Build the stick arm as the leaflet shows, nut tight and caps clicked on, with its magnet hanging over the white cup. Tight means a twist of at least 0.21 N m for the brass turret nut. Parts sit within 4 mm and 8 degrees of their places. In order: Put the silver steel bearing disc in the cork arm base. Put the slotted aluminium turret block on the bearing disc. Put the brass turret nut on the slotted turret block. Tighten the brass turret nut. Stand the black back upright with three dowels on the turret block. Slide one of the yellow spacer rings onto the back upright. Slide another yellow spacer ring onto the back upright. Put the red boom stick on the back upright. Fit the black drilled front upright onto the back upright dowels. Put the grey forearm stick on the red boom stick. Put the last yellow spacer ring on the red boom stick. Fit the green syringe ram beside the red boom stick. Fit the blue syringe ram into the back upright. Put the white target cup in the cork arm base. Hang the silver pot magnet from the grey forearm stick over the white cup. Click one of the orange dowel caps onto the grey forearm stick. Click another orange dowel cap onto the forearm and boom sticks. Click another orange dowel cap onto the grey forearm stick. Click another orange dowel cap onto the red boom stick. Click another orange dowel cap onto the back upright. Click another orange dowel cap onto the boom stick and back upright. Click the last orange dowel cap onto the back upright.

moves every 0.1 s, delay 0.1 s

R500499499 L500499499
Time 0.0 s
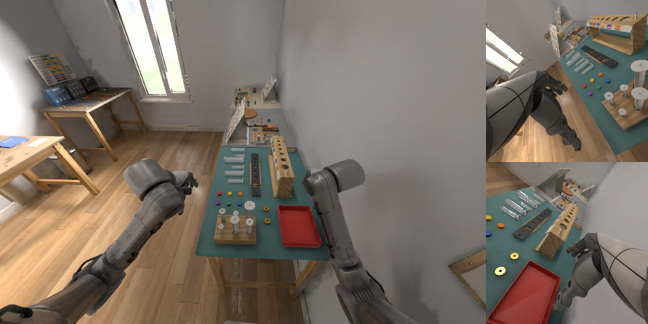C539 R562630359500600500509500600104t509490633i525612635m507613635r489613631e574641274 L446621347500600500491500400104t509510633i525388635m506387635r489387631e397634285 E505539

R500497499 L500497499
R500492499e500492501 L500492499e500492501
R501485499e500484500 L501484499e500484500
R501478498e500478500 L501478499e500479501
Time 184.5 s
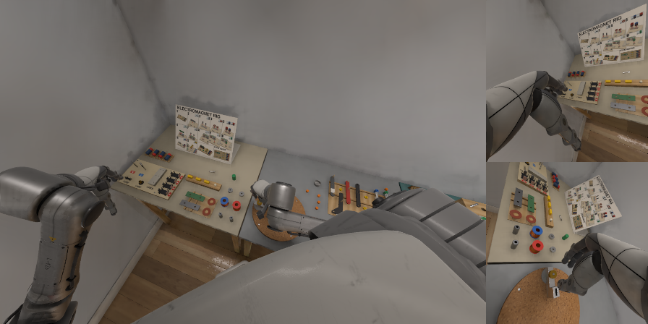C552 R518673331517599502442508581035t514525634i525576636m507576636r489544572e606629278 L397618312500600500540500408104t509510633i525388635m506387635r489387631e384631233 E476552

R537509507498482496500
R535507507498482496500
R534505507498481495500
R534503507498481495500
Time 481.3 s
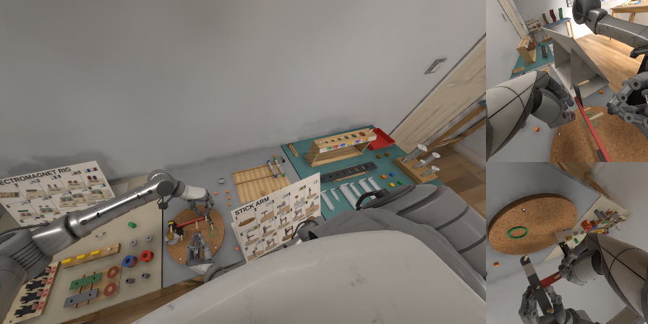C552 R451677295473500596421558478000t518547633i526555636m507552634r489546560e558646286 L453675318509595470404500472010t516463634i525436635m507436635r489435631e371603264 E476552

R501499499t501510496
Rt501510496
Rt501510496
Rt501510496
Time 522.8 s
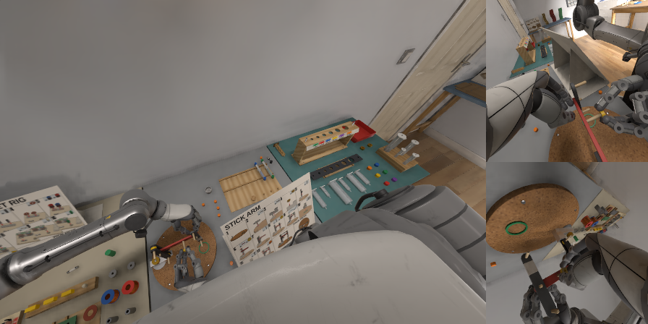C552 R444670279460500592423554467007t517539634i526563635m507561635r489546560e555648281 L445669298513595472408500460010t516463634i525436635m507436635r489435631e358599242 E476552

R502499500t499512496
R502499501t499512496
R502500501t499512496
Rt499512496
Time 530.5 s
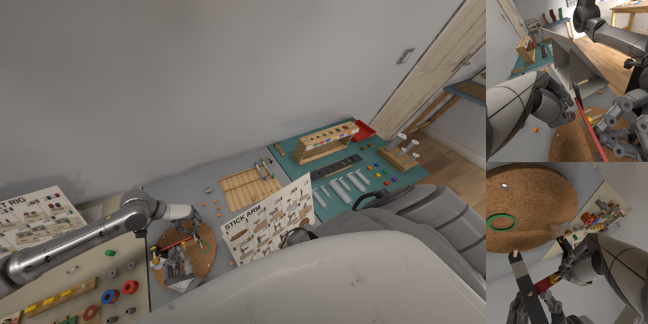C552 R435670281460500592423554467000t518545634i526554635m506553635r489543569e548648280 L445669297513595472408500460010t516463634i525437635m507436635r489435631e358599242 E476552

Rt501511496m500496498r500500497
Rt501509497i498495498m500497498r500500497
Rt501509497r500501497
Rt501509497r500501497
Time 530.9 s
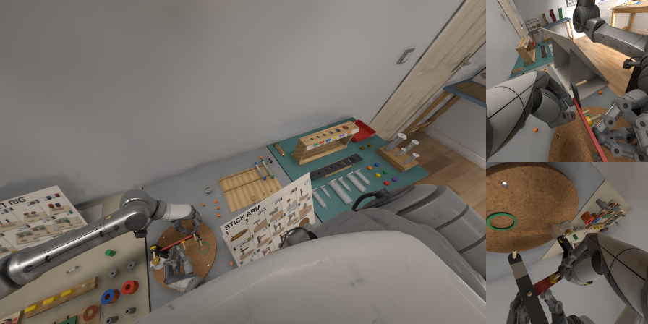C552 R435670282460500592423554467000t518545634i526554636m507553634r489544565e548648280 L445669297513595472408500460010t516463634i525437635m507436635r489435631e358599242 E476552

Rt501510497r500501497
Rt501510496m499497498r500501498
Rt501509497r500501498
Rt501509497r500502499
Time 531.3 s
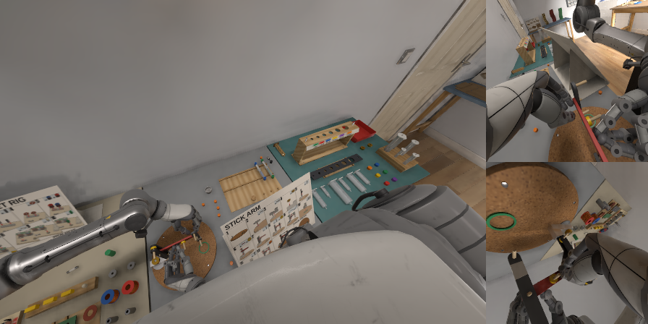C552 R435670281460500592423554467000t518546634i526554636m506553634r489545562e548648280 L445669297513595472408500460010t516463634i525437635m507436635r489435631e358599242 E476552

R502499501t501510496
Rt501510496r500501499
Rt501510496
R501500500t501510497 Li500499501
Rt501510497
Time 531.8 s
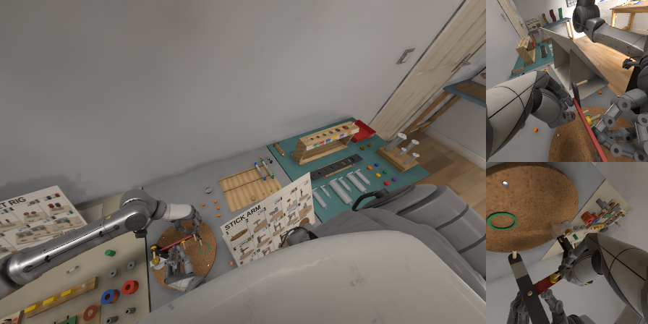C552 R435670282460500592423554467000t518546634i526555636m506552634r489547560e548648281 L445669297513595472408500460010t516463634i525436635m507436635r489435631e358599242 E476552

R502499497t501510497
R506499489t501510496
R507500482t501509497
R503502481t501509497
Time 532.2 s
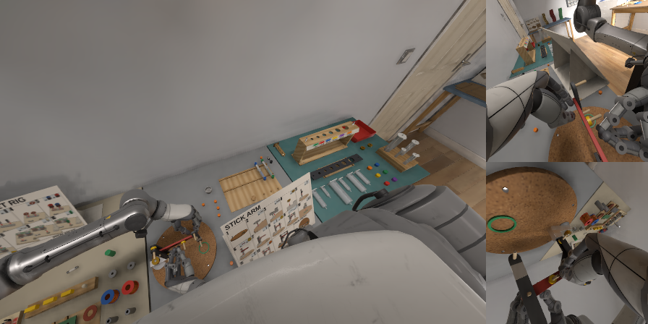C552 R436670279460500592423554467000t518546634i526555636m506553634r489547560e549648279 L445669297513595472408500460011t516463634i525436636m507436635r489435631e358599242 E476552

R495505483t501510496
R484509486t501510496e480500491
R477512488t501510496e474499492
R476511491t501510497
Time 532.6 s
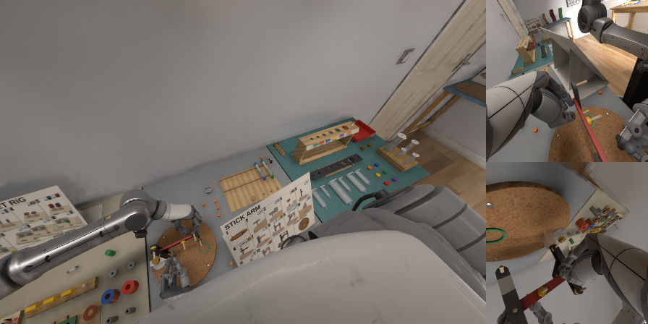C552 R432673272460499592423554467000t518546634i526555636m506553634r489547560e545649274 L445669298512595472408500460011t516463634i525436636m507436635r489435631e358600242 E476552

R480508496t501510497
R488504503t501510497
R494501507t501509497
R498500506t501508497
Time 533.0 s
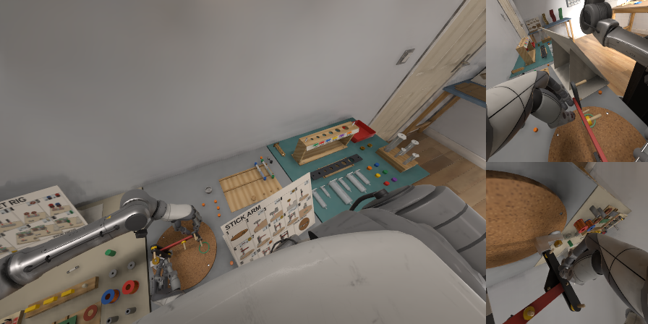C552 R424677272461499592423554467000t518546634i526555636m506553634r489547560e536649272 L446669298513595472408500460011t516463634i525436636m507436635r489435631e359600242 E476552

R499500504t501508497r500500501
R499499503t501508497
R499499503t501509497
R500499503t501510497
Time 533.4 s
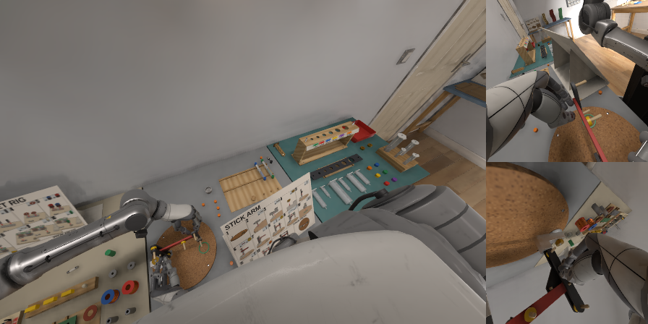C552 R423677274460500592423554467000t518546634i526555636m506553634r489547561e535648273 L446669297513595472408500460011t516463634i525436636m507436635r489435631e358600242 E476552

R501499502t501509497
R501499501t501509497
Rt500507497i499495498m500498499
Rt501508497
Rt501508497i498495498m500497499
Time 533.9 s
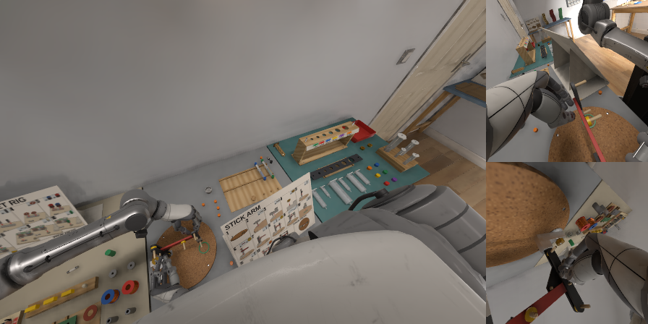C552 R423677275460500592423554467000t518546634i526555636m506553634r489547561e535648274 L446669298513595472408500460011t516463634i525436636m507436635r489435631e358600242 E476552

Rt501510496i498494497m500497498
Rt501510496i498494498
Rt501510496r500500499
Rt501509497i498494498
R502499497t501510497
R505499490t501510497 L501499502
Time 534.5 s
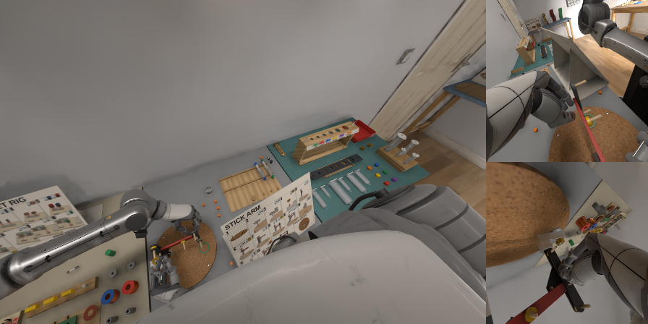C552 R423677274460500592423554467000t518546634i526555636m507553634r489547560e535648273 L445669297513595472408500460011t516463634i525436636m507436635r489435631e358600242 E476552

R508499484t501510497 L500499503
R510499481t501509497
R510499481t501508497
R510499482t501508497i498495498m500497499
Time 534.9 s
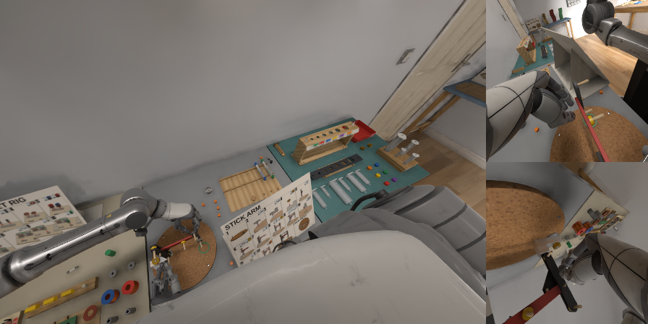C552 R426677268460500592423554467000t518546634i526555636m507553634r489547560e537649270 L445669298513595472408500460011t516463634i525436636m507436635r489435631e358599243 E476552

R508499485t501508497r500500501
R505500491t501509497i498494498
Rt501509497i499494498
Rt501508497
